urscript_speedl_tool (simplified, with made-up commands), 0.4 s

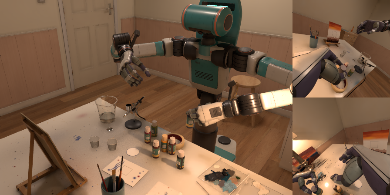R -12 347 895, 73 56 -40, -49 2 -87, 48, tips 15 16 122, 21 79 123, 4 79 123, -12 79 120, -28 81 107. L 183 481 853, -44 50 74, 86 0 51, 1, tips 15 -32 122, 15 -64 122, 7 -33 70, -8 -29 64, -17 -31 57. Camera 1398, 0 44 90, 100 0 0

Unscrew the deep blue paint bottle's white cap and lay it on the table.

right: speedl(in_tool([0.001, 0.010, 0.058, 0.07, 0.40, -0.06]), a=5)
right: rq_move(123)
right: set_thumb([0.000, 0.000, 0.000])
right: set_index([0.000, 0.000, 0.000])
right: set_middle([0.000, 0.000, 0.000])
right: set_ring([0.000, 0.000, 0.000])
right: set_little([0.000, 0.000, 0.000])
left: speedl(in_tool([0.169, -0.123, -0.043, -0.46, 0.00, 0.27]), a=5)
left: rq_move(255)
left: set_thumb([0.000, 0.000, 0.000])
left: set_index([0.000, 0.000, 0.000])
left: set_middle([0.000, 0.000, 0.000])
left: set_ring([0.000, 0.000, 0.000])
left: set_little([0.000, 0.000, 0.000])
